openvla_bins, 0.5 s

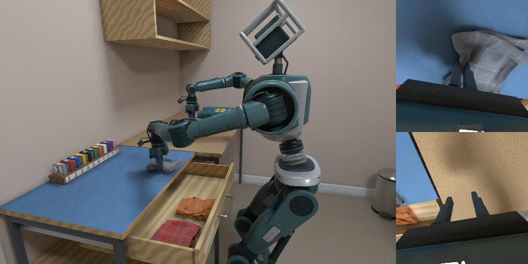R -38 -58 1521, 1 96 27, 29 -26 92, 43. L -184 176 1193, 4 94 34, 27 -33 90, 7. Base. Camera 1303, -2 -96 -27

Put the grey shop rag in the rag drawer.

128 128 128 128 128 128 99 128 124 127 128 128 128 17 128 128 128
